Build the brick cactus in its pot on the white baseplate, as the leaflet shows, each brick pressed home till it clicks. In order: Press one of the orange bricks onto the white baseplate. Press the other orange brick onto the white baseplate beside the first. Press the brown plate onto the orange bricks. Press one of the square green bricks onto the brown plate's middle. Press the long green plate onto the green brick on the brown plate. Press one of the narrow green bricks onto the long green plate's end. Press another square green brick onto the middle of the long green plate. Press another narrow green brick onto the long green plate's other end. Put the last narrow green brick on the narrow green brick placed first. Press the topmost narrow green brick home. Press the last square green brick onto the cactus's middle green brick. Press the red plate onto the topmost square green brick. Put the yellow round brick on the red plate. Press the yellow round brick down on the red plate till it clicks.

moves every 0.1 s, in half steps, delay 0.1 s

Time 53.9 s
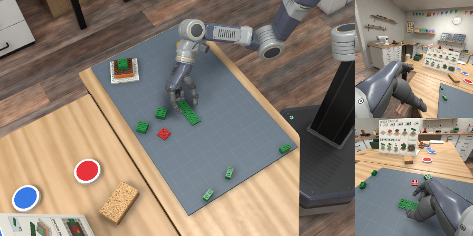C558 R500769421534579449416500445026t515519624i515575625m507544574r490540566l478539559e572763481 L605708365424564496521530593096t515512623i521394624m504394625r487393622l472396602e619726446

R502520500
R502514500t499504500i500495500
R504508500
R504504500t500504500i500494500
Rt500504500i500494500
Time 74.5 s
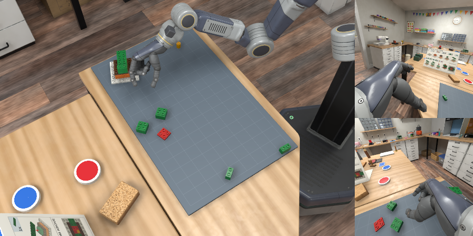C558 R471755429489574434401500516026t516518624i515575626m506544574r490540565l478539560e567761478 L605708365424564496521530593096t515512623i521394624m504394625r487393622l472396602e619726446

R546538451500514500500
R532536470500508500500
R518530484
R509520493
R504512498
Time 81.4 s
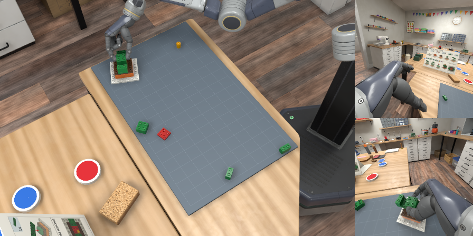C558 R445759465510574434401500486017t517523624i515565625m507545562r490543556l478542550e540740492 L605708365424564496521530593096t515512623i521394624m504394625r487393622l472396602e620726446

Rt500498500i500503500
Rt500497500i500504500
R506494499t499496500i500507500m500499503r500499502l500499501
R506484499i500506500m500499507r500496504l501498505
R508472497t499499500i500504500m500499508r500499505l500499504
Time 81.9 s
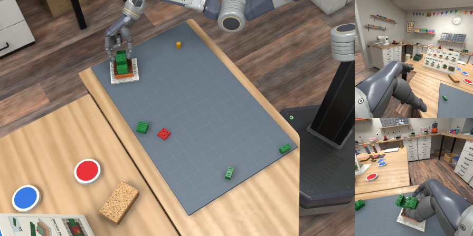C558 R445758465510574434401501486025t517518624i515573625m507544566r490541558l478541552e540740492 L605708365424564496521530593096t515512623i521394624m504394625r487393622l472396602e619726446

R520458488t499500500i500502500m499500506r500499503l501498504
R537452478500498500500m499500505r500501504l501499504
R559454465500496500500t499500500l501499504e523526497
R578462455500494500500m500500502r500501503
R586474450502492500500r500500502
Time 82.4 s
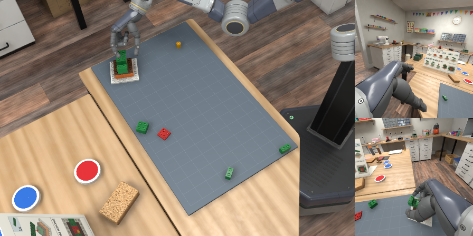C558 R457747458511575435401500484026t515518624i515575625m506543574r490541564l479539559e545746490 L605708365424564496520530593096t515512623i521394624m504394625r487393622l472396602e619726446

R589486446502492500500l500500501
R591494446500492498500r500499501
R591498446500490498500r500499501
R589502446500490500500
R589504446500490500500
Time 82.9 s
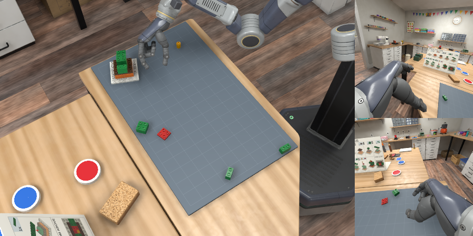C558 R481745443515576437403500477026t515518624i515575625m506543574r490540566l479539560e558757485 L605708365424564496521530593096t515512623i521394624m504394625r487393622l472396602e619726446

R591506446502492500500
R589510446502492500500
R589512446500490500500
R589512448500490500500
R589512448502492500500
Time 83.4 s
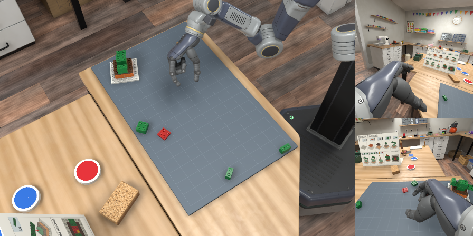C558 R505748428520577439405500469026t515518624i515575625m506543574r490540566l479539560e574764481 L605708365424564496521530593096t515512623i521394624m504394625r487393622l472396602e620726446

R587514448502492500500
R587516446500490500500
R589516446500490500500
R589516448502492500500
R589518448502492500500
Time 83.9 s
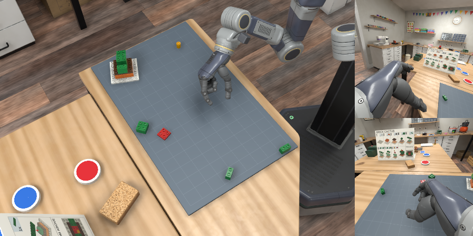C558 R529753414524578442408500462026t515518624i515575625m506543574r490540566l479539560e590768481 L605708365424564496521530593096t515512623i521394624m504394625r487393622l472396602e620726446

R587518448502492500500
R587518448500492500500
R587520448500492500500
R587522448502492500500
R587522448502492502500
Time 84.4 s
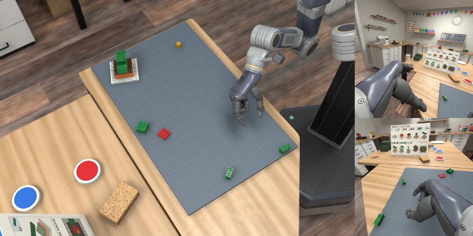C558 R553759399528579445411501455026t515518624i515575625m506543574r490540566l479539560e602768486 L605708365424564496521530593096t515512623i521394624m504394625r487393622l472396602e620726446

R584522450500492502500
R576520457500494500500
R565518463500496500500
R547516473
R532512482500498500500
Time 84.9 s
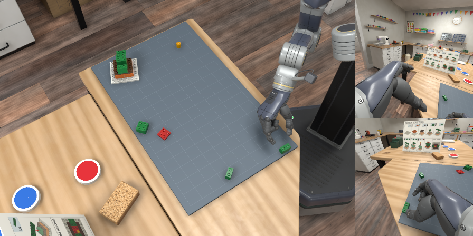C558 R571764388530579447413500451026t515518624i515575625m506543574r490540566l479539560e605767490 L605708365424564496521530593096t515512623i521394624m504394625r487393622l472396602e620726446

R519508490
R509504495
hold
R502500502
hold
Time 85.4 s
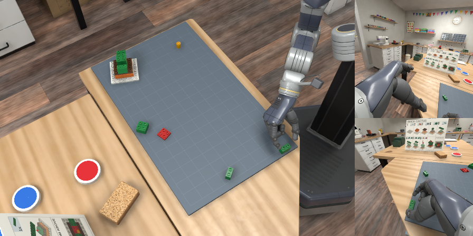C558 R574766386530579447413500450026t515518624i515575625m506543574r490540566l479539560e605767490 L605708365424564496521530593096t515512623i521394624m504394625r487393622l472396602e620726446

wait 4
R500500500
hold
hold
hold
R500506500
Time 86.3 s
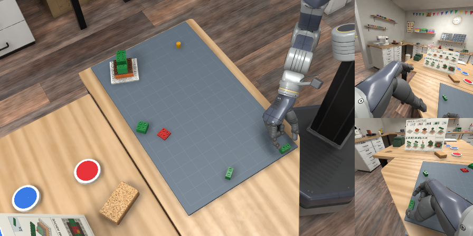C558 R573766387530579447413500450026t515518624i515575625m506543574r490540566l479539560e605767490 L605708365424564496521530593096t515512623i521394624m504394625r487393622l472396602e620726446

R500514498
R500522496498502500500
R500526498
R500520500e520498504
R502514500t500504500i500497500
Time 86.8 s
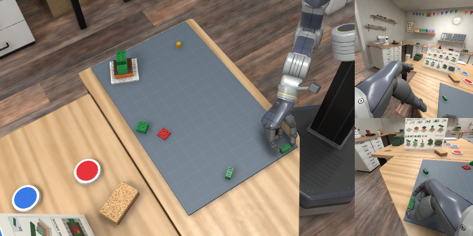C558 R573771386530579446413500451026t515518624i515575625m506543574r490540566l479539560e609767492 L605708365424564496521530593096t515512623i521394624m504394625r487393622l472396602e620726446

R502508500t500505500i500496500
R502504500t500505500i500496500
R502502502t500504500i500496500
Rt500504500i500496500
Rt500504500i500496500
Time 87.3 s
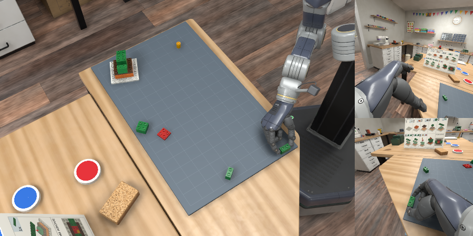C558 R573773386530579446413500451017t515524624i516570625m506543574r490540566l479539560e610766492 L605708365424564496521530593096t515512623i521394624m504394625r487393622l472396602e619726446

Rt500501500i500498500
Rt500504499i500496499
Rt501509498i501491498m500500497r500500497l500501498
Rt500512497i501488497l501500497
R495494505m500500497r500500497l501501497
R487488511t500513497i501488497m500500497r500500497l501501497
R471482521t501512497m500500497r500500497
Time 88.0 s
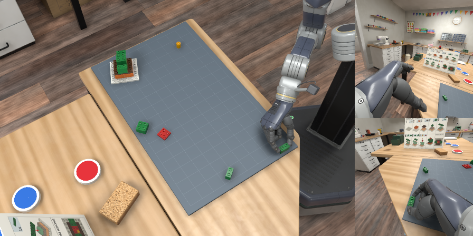C558 R571772387530579446413500451014t515526624i515568625m506543570r490540562l479540556e610766492 L605708365423564496521530593096t515512623i521394624m504394625r487393622l472396602e619726446

R458478531500502500500m500500497r500500497l500500498
R443476544500504500500m500500497r500500497l500500498
R429472552500506500500
R421472557500506500500i502487497m500500497r500501498l500501498
R419472559500508500500
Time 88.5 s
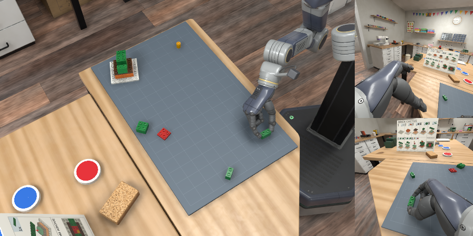C558 R554765399528579445411500455014t515526624i515568625m506544565r490541558l479540553e609767488 L605708365423564496521530593096t515512623i521394624m504394625r487393622l472396602e619726446

R417472559500508500500
R417472559502508502500m500501498r499501499l500501499
R419474559502508502500
R418474561500508500500
R418476561500508500500m500501500r500501499
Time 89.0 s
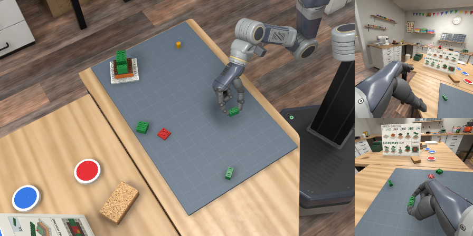C558 R531758415523579443408500462015t515526624i515568625m506544563r490542557l478542551e596768482 L605708365424564496521530593096t515512623i521394624m504394625r487393622l472396602e619726446

R419476559500506500500
R417476559500508500500
R416476561500508500500
R418478561500508500500e431484508
R419478559502508502500e432480514
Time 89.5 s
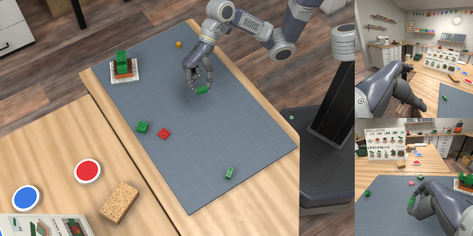C558 R507752431520578441405500468015t515526624i515568625m506545563r490543556l478542551e577765481 L605708365424564496521530593096t515512623i521394624m504394625r487393622l472396602e619726446

R419480559502508502500
R418480561500510500500
R416482561500510500500
R417484559500508502500
R419486559500508502500
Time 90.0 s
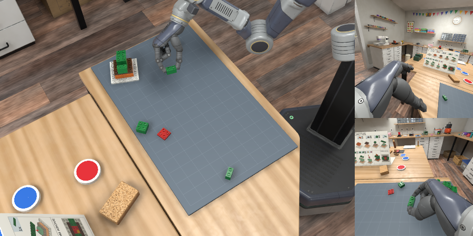C558 R483748448515579440403500475015t515526624i515568625m506545563r490543556l478542551e560758485 L605708365424564496521530593096t515512623i521394624m504394625r487393622l472396602e619726446

R418486561500508500500
R416490561500508500500
R416494561500508502500
R416500561502510502500
R421508559502508500500
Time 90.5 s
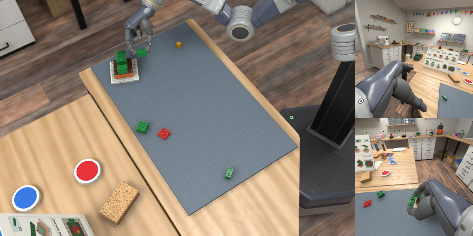C558 R459746464511579439402500482015t515526624i515568625m506545563r490543556l478542551e545746490 L605708365424564496521530593096t515512623i521394624m504394625r487393622l472396602e619726446

R429516552500506500500
R443522542500506502500
R460528530
R476530517
R489526509
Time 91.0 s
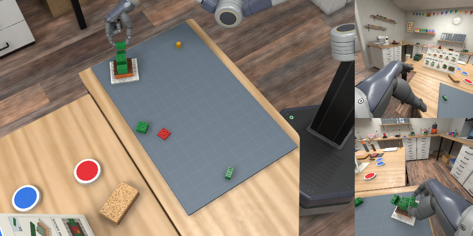C558 R445753475510578439401500485015t515526624i515568625m506545563r490543556l478542551e538736494 L605708365424564496521530593096t515512623i521394624m504394625r487393622l472396602e619726446

R498518504
R502510502
R504506500
hold
hold
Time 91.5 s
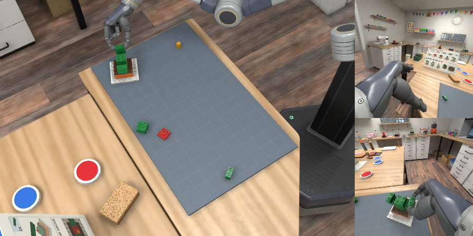C558 R444756475509579439401500485015t515526624i515568625m506545563r490543556l478542551e538736495 L605708365424564496521530593096t515512623i521394624m504394625r487393622l472396602e619726446

R502498500
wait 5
R504496498
hold
hold
hold
R506498503498504500500t502512497
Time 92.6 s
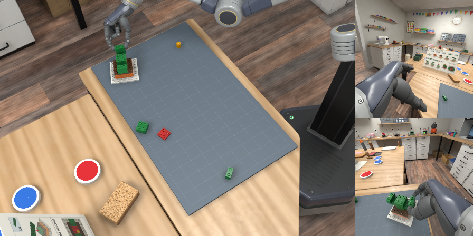C558 R444756475509579439401500486015t515526624i515568625m506545563r490543556l478542551e538736494 L605708365424564496521530593096t515512623i521394624m504394625r487393622l472396602e619726446

R506500503498508500500
R506504503
R504504500
R502502500
R502502500
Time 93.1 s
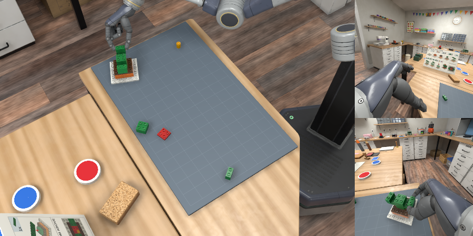C558 R445757475507578438401500489015t516526624i515568625m506545563r490543556l478542551e539738494 L605708365424564496521530593096t515512623i521394624m504394625r487393622l472396602e619726446

R504502500
R504502500
hold
hold
hold
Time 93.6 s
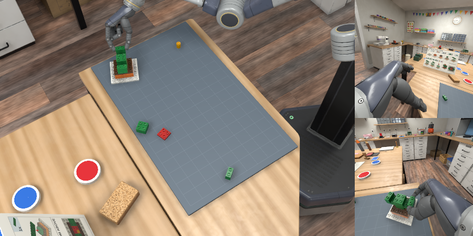C558 R444758475507578438401500489015t516526624i515568625m506545563r490543556l478542551e540739494 L605708365424564496521530593096t515512623i521394624m504394625r487393622l472396602e619726446

R504506500
R504512502
R504512502
hold
hold
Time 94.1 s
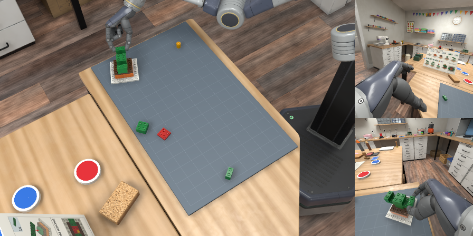C558 R444759476507578438401500489015t516527624i516568625m506545563r490543556l478542551e540739494 L605708365423564496520530593096t515512623i521394624m504394625r487393622l472396602e619726446

hold
R504506500
hold
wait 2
R504502500t500506499i501493499
R504496500t500499500i500499500
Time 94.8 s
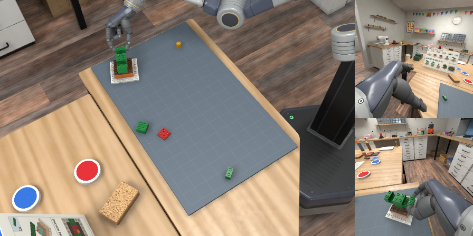C558 R444759476507578438401500489015t516526624i516568625m506545563r490543556l478542551e540739494 L605708365424564496521530593096t515512623i521394624m504394625r487393622l472396602e619726446

Rt500498500i500501500
Rt500497500i500502500
Rt500497500i500504500
R504494500t500495500i500505500m500499503r500499502l500499501
R504482498t499496500m500499506r500497503l501498505
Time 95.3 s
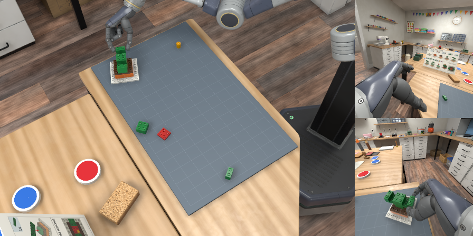C558 R445759476507578438401500489022t516522624i516573626m506545563r490542556l478542551e540739494 L605708365424564496521530593096t515512623i521394624m504394625r487393622l472396602e619726446

R507468495t499497500m500500506r500499506l500499503
R516456482498496500500i499501500m500500506r500499504l501498503e500498502
R528450467498494500500m500499505l501498503
R543454447500488500500m500499504r500500502
R557464428500482500500m500500502r500500502l500500502
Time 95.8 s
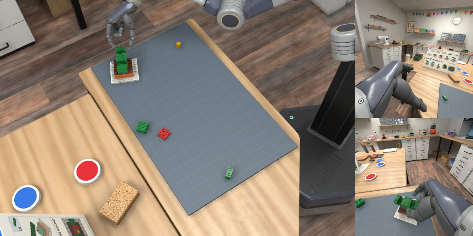C558 R450748469510578438401500484025t515519624i515575626m506543573r490540562l479538557e540740493 L605708365424564496521530593096t515512623i521394624m504394625r487393622l472396602e619726446

R562476421498478500500m500500501r500500502
R562486419498476500500m500500501r500500502l500500501
R562494419498476500500r500500502l500500501
R564500419498476500500l500500501
R564502419498476500500
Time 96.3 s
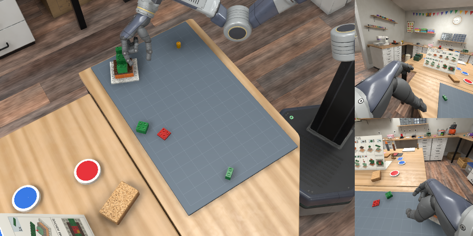C558 R467745446523577441407500464025t515519624i515575626m506543574r490540566l478539559e545747485 L605708365424564496521530593096t515512623i521394624m504394625r487393622l472396602e619726446

R562506421498474498500
R562508421498474498500
R562510419498474500500e516514482
R562512421498476500500
R562512421498476500500
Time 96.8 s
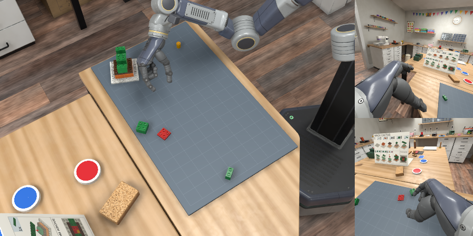C558 R484748424537576447418500443025t515519624i515575626m506543574r490540566l478539559e550751479 L605708365424564496521530593096t515512623i521394624m504394625r487393622l472396602e619726446

R562514421498476500500
R560516420500476500500
R560518420500474498500
R562518421498474498500
R562518421498476500500
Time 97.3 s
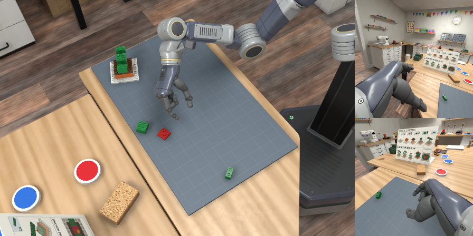C558 R501753403550576457434500425025t515519624i515575626m506543574r490540566l478539559e554753472 L605708365424564496521530593096t515512623i521394624m504394625r487393622l472396602e619726446

R562520421498478500500
R562520419498478500500
R562520419500478500500
R562522419500478500500
R562522421498478498500
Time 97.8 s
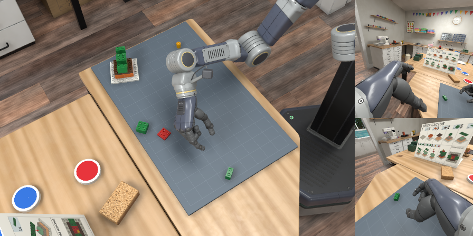C558 R517759381558575468452500412025t515519624i515575626m506543574r490540566l478539559e556752463 L605708365424564496520530593096t515512623i521394624m504394625r487393622l472396602e620726446

R557520430498482498500
R547518441500486500500
R535516458500492502500
R525512473500496500500
R516508486498498500500
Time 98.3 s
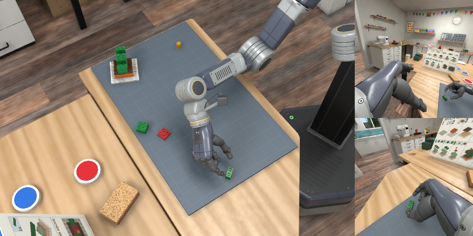C558 R529765366562574476463501407025t515519624i515575626m506543574r490540566l478539559e557751457 L605708365424564496521530593096t515512623i521394624m504394625r487393622l472396602e620726446

R507504493
R502502498500500500500
R502498500
hold
hold
R504506500e497500506
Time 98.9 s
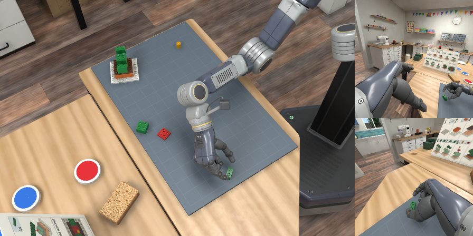C558 R529765365562574476463500407025t515519624i515575626m506543574r490540566l478539559e557751456 L605708365424564496521530593096t515512623i521394624m504394625r487393622l472396602e620726446

R504516500
R502524502
R502526502
R502522500
R502514500t499504500i500495500
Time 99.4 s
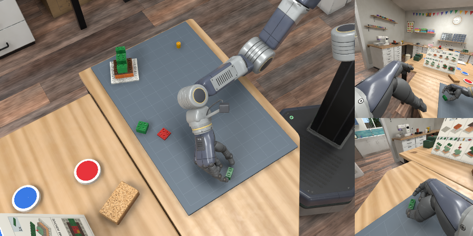C558 R529771365562574476463500407025t515519624i515575626m506543574r490540566l478539559e558752457 L605708365424564496521530593096t515512623i521394624m504394625r487393622l472396602e620726446

R502508500500500502500i500494500
R504504500t500504500i500494500
R504502500t500504500i500494500
Ri500494500
Rt500501500
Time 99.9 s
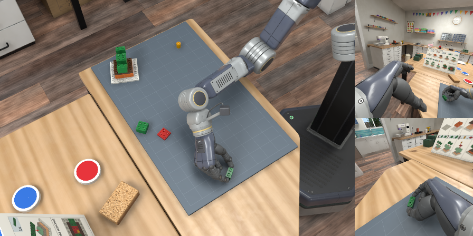C558 R529773365562575476463500407017t515524624i515568626m506543574r490540566l478539559e558752458 L605708365424564496521530593096t515512623i521394624m504394625r487393622l472396602e620726446

Rt501504499i501494498
Rt501509498i502490497m500500497r500501498l501501498
Rt501513497i502487496r500500497l501501497
R502496502m500500497r500500497
R497492506t501513497m500500497r500500497l501500498
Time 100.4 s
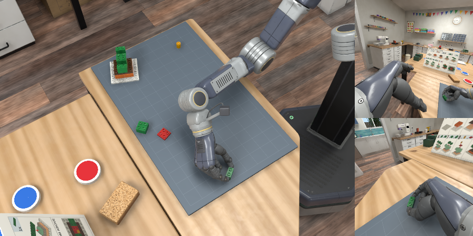C558 R529773365562575476463500407015t515524624i516566625m506544571r490540563l479540557e558752458 L605708365424564496521530593096t515512623i521394624m504394625r487393622l472396602e620726446

R490486513500502500500m500500497r500500497l500500498
R481482526500506500500m500500497r500500497l500500498
R469480539500510500500
R458478551500514500500m500500497r500501497l500501498
R448474562500518500500
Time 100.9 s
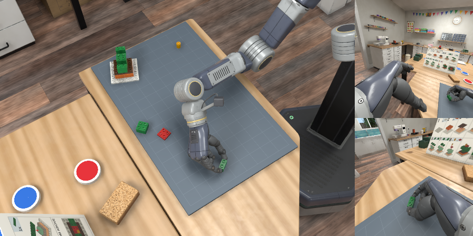C558 R522768374560575471457500410015t515525624i515566625m507544567r490540559l479540554e557753461 L605708365424564496521530593096t515512623i521394624m504394625r487393622l472396602e620726446

R444474568500520500500m500500497l500501498
R441476570500522500500r500501498
R441476570500524500500
R441478570500524500500m500501499r499501499l500501499
R444478568500524500500
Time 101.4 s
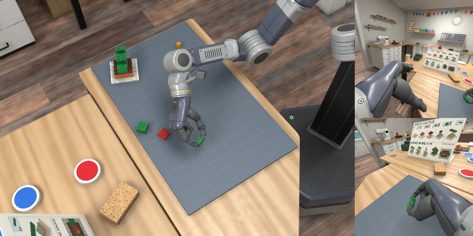C558 R505762392552574458438500421015t515525624i515566625m507544564r490542556l478541551e556754469 L605708365424564496521530593096t515512623i521394624m504394625r487393622l472396602e620726446

R444478568500524500500
R444478568500524500500
R442478568500524500500e485492524
R442480568502524500500
R443480570502524500500
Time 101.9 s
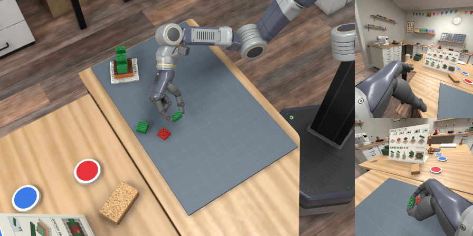C558 R488757410542574448422500438016t515525624i515566625m507545563r490542556l478542551e553753475 L605708365424564496521530593096t515512623i521394624m504394625r487393622l472396602e620726446

R444480568500524502500
R444482568500524502500
R444482568500526500500
R441482570500526500500
R441484570500524500500
